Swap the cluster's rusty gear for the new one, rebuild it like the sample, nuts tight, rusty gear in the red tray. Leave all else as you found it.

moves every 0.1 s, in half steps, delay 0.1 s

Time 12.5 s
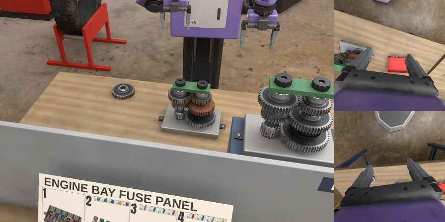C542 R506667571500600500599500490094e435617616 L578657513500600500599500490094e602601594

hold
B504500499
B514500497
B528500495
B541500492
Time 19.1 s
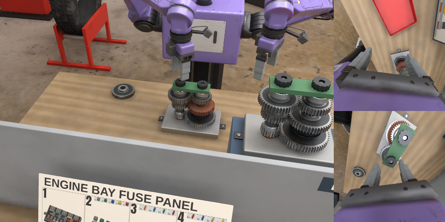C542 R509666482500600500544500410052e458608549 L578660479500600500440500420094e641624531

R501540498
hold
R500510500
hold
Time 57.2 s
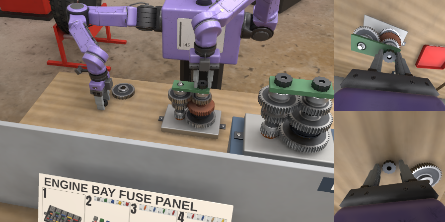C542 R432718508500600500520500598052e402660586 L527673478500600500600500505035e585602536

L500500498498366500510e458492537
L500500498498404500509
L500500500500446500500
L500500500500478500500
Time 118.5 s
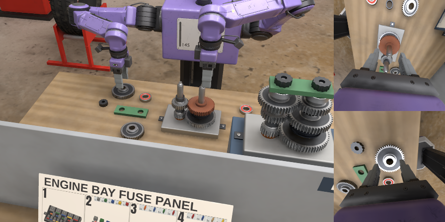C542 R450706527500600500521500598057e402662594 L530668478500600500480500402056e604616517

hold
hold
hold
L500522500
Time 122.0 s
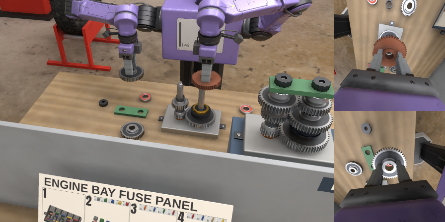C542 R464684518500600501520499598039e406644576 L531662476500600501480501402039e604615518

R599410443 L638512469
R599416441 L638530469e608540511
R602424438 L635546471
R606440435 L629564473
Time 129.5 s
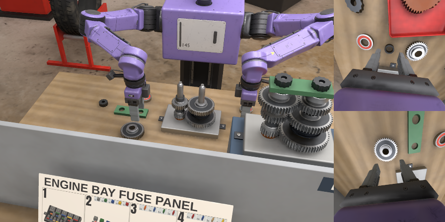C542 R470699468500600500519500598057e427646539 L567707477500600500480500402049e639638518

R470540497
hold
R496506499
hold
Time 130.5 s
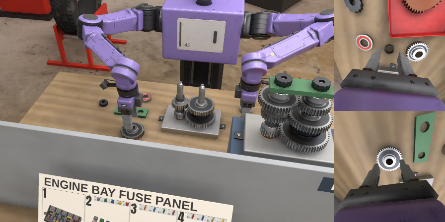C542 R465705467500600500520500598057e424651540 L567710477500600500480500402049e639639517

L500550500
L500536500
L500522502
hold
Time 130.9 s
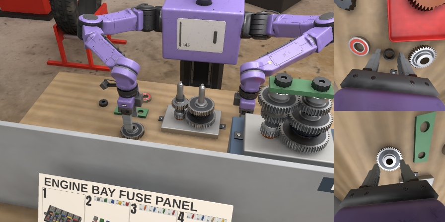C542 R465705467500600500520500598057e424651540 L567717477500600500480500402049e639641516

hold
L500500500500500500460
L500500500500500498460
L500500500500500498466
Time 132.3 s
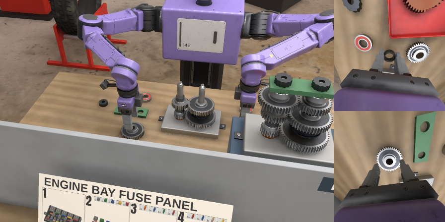C542 R465705467500600500520500598057e424651540 L567707477500600500480500402031e639638518

L463362501e462438511
L455364503e453436509
L441372502e439436504
L425384504e424438500
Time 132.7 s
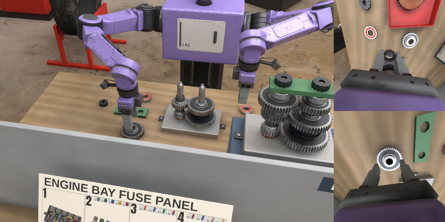C542 R465705467500600500520500598057e424651540 L562685477500600500480500402031e634628520

L400408504e407446492
L382436504e395456484
L371468504e388470478
L373492504e392484477
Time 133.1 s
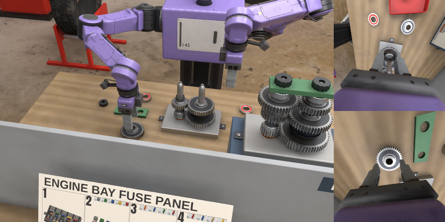C542 R465705467500600500520500598057e424651540 L548669477501600500480500402031e620619519

L392506504
L418508503
L451508502
hold
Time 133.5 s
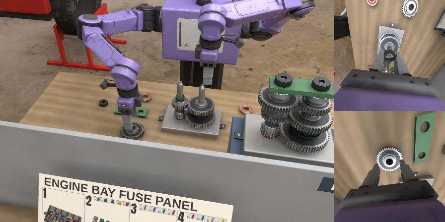C542 R465705467500600500520500598057e424651540 L530668478501600500480500402031e604617516

hold
hold
hold
L500516500
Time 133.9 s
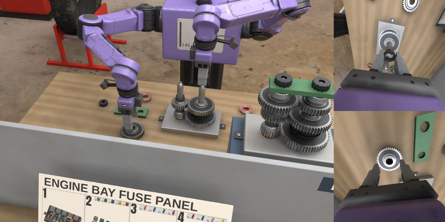C542 R465705467500600500520500598057e424651540 L527669478500600500480500402031e602617516

L500532500
L500546500
R500502500 L500552500
R500514500 L500562500
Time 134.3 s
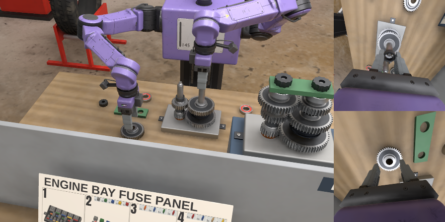C542 R465705467500600500520500598057e424651540 L527673478500600500480500402031e602618515

R500526500 L500570500e509526479
R502538500 L500574500
R500540500 L500568500
R500536500 L500554500
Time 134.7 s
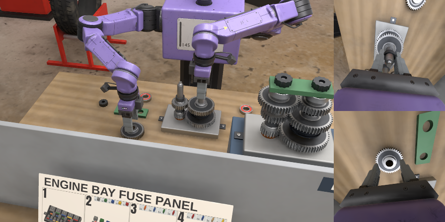C542 R465710467500600500520500598057e424652540 L527685478500600500480500402031e603621512

R500526500 L500536500
R500516502 L500520502
L500510500
hold
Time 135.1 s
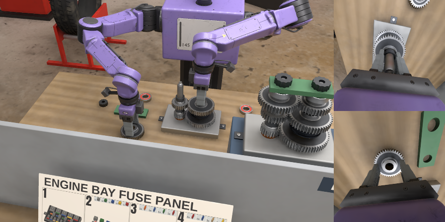C542 R465714467500600500520500598057e424654540 L527690478500600500480500402031e604624510

R500502500498500500460 L500502500500500500517
R500500500498500500460
R500500500500500500460
R500500500500500500490
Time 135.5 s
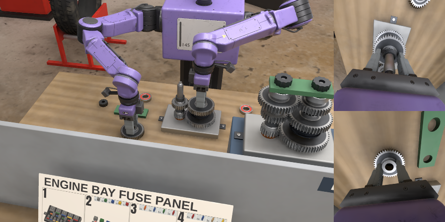C542 R465714467500600500520500598039e424654540 L527691478500600500480500402048e604624510

R500500500500500500490
R500500500500500500490
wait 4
R500480500 L500474500
R500456500 L500446500
R502418500e507468502 L500412502e496474519
R507390502e511456503 L501394504e495470524
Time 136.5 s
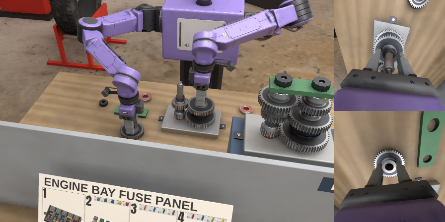C542 R465712467500600500520500598039e424653540 L527688477500600500480500402048e604623511

R518370508e517448502 L508388500e495470524
R530366511 L518398491
R543368514 L545428473
R551372516 L572462456500500500508
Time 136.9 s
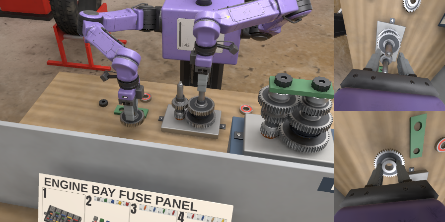C542 R467695468500600500520500598039e426646541 L528671477500600500480500402048e603618515

R560376518 L595506442
R567380521e545438497 L606542435e569536487
R578392524 L599578441e569550479
R590408530 L588602448e567558478
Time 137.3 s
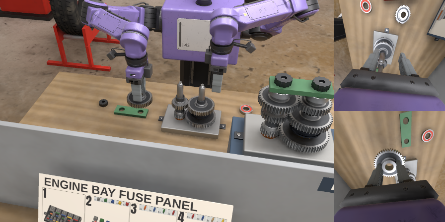C542 R475676470500600500520500598039e432635541 L541669469500600500480500402056e611619515

R605432536 L577616453e558562478
R615456540 L574622455
R617480542 L570622458
R610496539 L567618461
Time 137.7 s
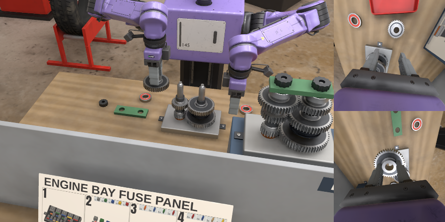C542 R491664475500600500520500598039e440627540 L554686460500600500480500402056e621629512

R590502532 L554598468
R567502523500500500500e532494488 L540574478
R541500515e520498491 L524544488
hold
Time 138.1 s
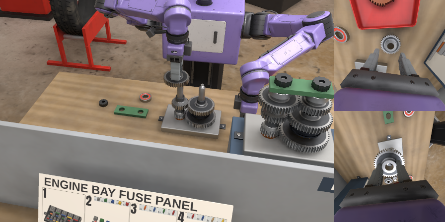C542 R506664481500600500520500598039e447624538 L563703455500600500480500402056e626637510

hold
hold
L500500500
hold
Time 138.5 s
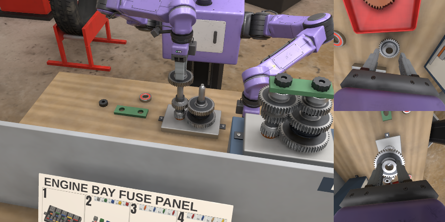C542 R509665481500600500520500598039e448624537 L565706454500600500480500402056e627638510

hold
hold
R500494502
hold
R501494504
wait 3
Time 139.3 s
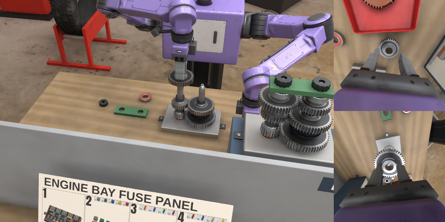C542 R509664482500600500520500598039e448624537 L565706454500600500480500402056e627638509

R500514500
R500532500 L500500502
R500548500 L500512502
R500556502 L500524502e503516495
R500562502 L500536502
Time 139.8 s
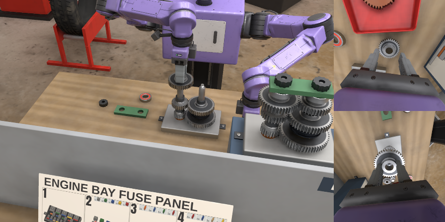C542 R509669481500600500520500598039e447626537 L565706454500600500480500402056e627638509

R500568502 L502538501
R500558502e487530487 L500534502
R500542502 L502526501
L500516502
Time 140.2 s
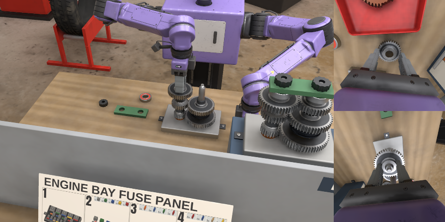C542 R509680481500600500520500598039e444630535 L565712454500600500480500402056e627641508

hold
R500498502
R500502502500500500518 L500500500500500500460
L500500500500500500460
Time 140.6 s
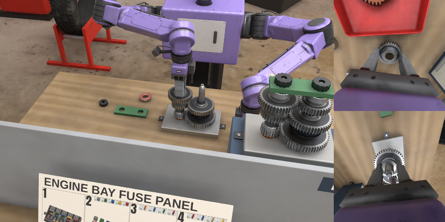C542 R509683481500600500520500598039e444632534 L565714454500600500480500402056e627642508

L500498500500500500460
L500498500500500500490
L500498500500500500490
L500498500500500500490
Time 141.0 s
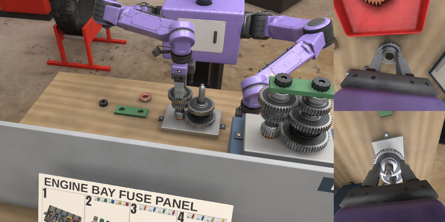C542 R509683482500600500520500598057e443632534 L565714454500600500480500402039e627642508

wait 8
R500476500 L500476500
R500450500 L500452500
R499420502 L499418502
R494406510e515460519 L495392505e497464515
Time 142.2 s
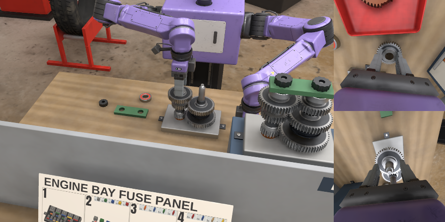C542 R509679481500600500520500598057e444630535 L565710454500600500480500402039e627641508

R479416526e494466528 L486378510
R459442543500500500510e466476539 L477372514
R435478563e432490551 L466372521
R418508579e410506561 L459372526
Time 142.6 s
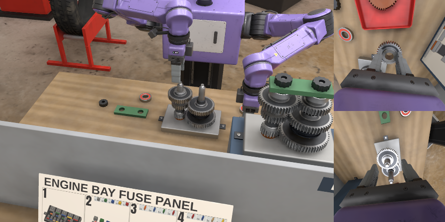C542 R505667485500600500520500598067e444625539 L563692455500600500480500402039e626634511

R414542585e400526563 L452376532
R419572581e402542561 L447382536
R427594573e410556555 L434394541
R434608567e420564550 L421410548
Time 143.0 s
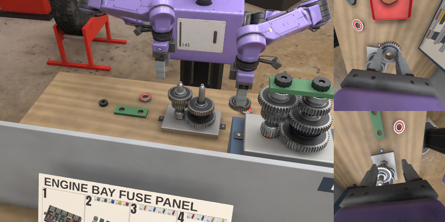C542 R492673498500600499520501598067e429628549 L556673460500600500480500402039e620626514

R437614565e425570549 L407436558
R439616564 L401460565
R443612561 L399484566
R446606558 L404498562
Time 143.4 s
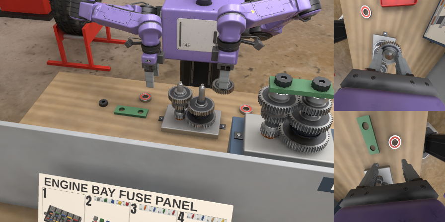C542 R482691508500600500520500598067e416638557 L541663469500600500480500402039e611618516

R456586548 L420504552
R467564535 L442504539
R480538521 L467502524
hold
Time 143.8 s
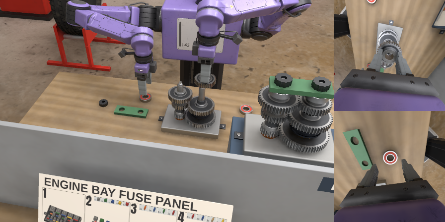C542 R474706515500600500520500598067e408648566 L528664477500600500480500402039e602615517

hold
R500502502
hold
hold
R500510502 L500516500500504500500
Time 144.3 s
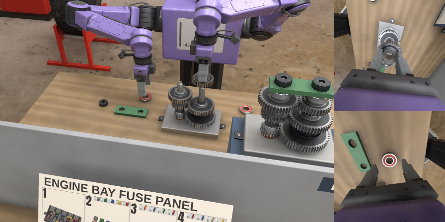C542 R474706516500600500520500598067e408649567 L527664478500600500480500402039e601615517

R500524502 L500534500500506500500e506518484
R500538502 L500550500
R500546500e497524495 L500558500
R500546500 L499564502
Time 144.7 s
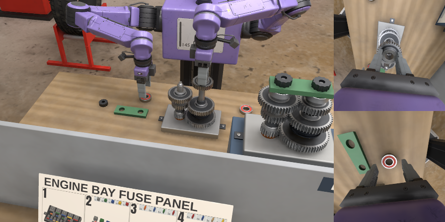C542 R474709516500600500520500598067e407650566 L527669478500600500478500402039e602617516

R500540502 L500570502
R500530500 L500560502
R500522500 L500544502
L500522500
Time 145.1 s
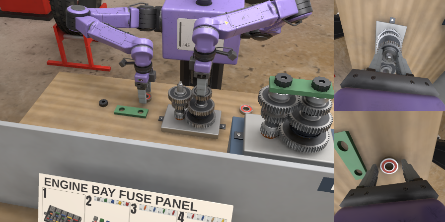C542 R474716516500600500520500598067e407653566 L527680478500600500477500403039e603620513

R500506502 L500508502
hold
R500500502500500500460 L500500502500502500518
R500500500500500500460
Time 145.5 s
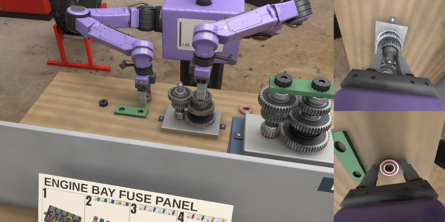C542 R474718516500600500520500598067e407654565 L527683478500600500477500403039e604621512

R500500500500500500460
R500500500500500500490
R500500500500500500490
R500500500500500500490
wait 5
